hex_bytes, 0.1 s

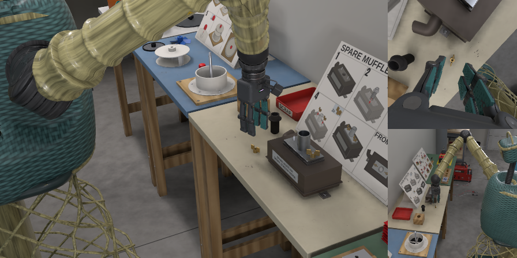R 120 717 1230, 0 100 0, -76 0 -65, 39. Base. Camera 812, -4 50 86, 100 7 0

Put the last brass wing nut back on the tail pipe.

809801883800800800D72800800800
